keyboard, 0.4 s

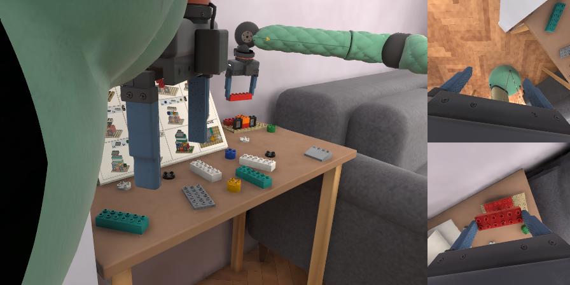R 103 243 1237, -6 99 12, 88 0 48, 94. L -33 118 310, 0 100 0, 30 0 95, 110. Base. Camera 1113, 1 34 94, 100 -3 0

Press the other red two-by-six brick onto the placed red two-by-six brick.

R> a3 f42 w8 q2 x10
